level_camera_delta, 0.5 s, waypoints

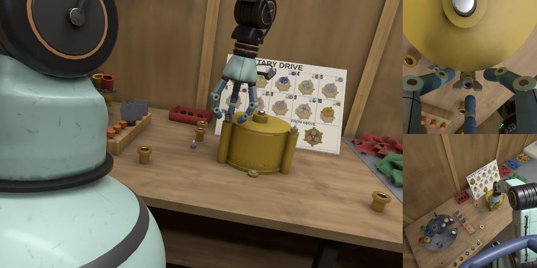R 101 200 704, -7 100 -1, -14 -2 -99, 48, tips 0 -33 147, 27 16 147, -28 16 147. Base. Camera 342, 4 35 94, 99 -12 0

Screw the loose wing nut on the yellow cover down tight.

R505499491500500499501t500499500i501500500m500500500 B500500501
